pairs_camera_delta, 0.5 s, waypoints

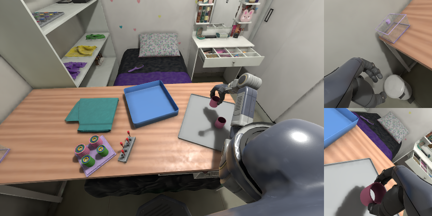R 325 -50 765, 0 66 75, -28 -72 63, 43, tips 15 17 125, 23 75 126, 6 75 125, -10 40 61, -21 40 55. L -581 343 362, 0 66 75, 98 14 -13, 29, tips 14 -25 124, 24 -69 125, 6 -69 125, -10 -40 66, -21 -39 60. Base. Head -26 49. Camera 665, 0 -66 -75

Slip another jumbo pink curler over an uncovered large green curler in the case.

R: position x=-97 y=+21 z=-49 rotation rx=-0.1 ry=-5.0 rz=-5.3 grip=-15 thumb thumb_x=+1 thumb_y=+12 thumb_z=-1 index index_x=-1 index_y=-6 index_z=-1 middle middle_x=+0 middle_y=-5 middle_z=-1 ring ring_x=+0 ring_y=+0 ring_z=-3 little little_x=+0 little_y=+1 little_z=-3 | L: position x=-1 y=+0 z=+0 rotation rx=+0.0 ry=+0.1 rz=+0.0 grip=-1 thumb thumb_x=+0 thumb_y=+0 thumb_z=+0 middle middle_x=+0 middle_y=+0 middle_z=+0 ring ring_x=+0 ring_y=+0 ring_z=+0 little little_x=+0 little_y=+0 little_z=+0 | base forward=+0 left=+0 turn_left=+0.0
